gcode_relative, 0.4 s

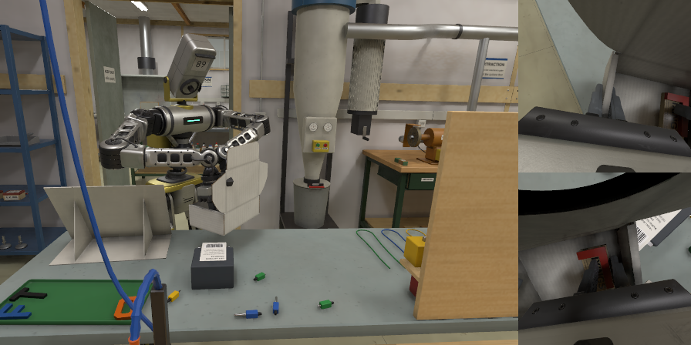R 479 -255 134, 17 1 -98, 6 -100 0, 24. L 472 -84 144, 57 4 -82, 5 -100 -1, 9. Base. Camera 1138 -992 550, -54 80 -25, 83 56 2

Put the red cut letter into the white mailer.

T1 G91 G1 X-0.1 Y-1.1 Z61.2
T2 G91 G1 X0.0 Y0.0 Z0.0 A0.0 B0.0 C0.0 S0.0
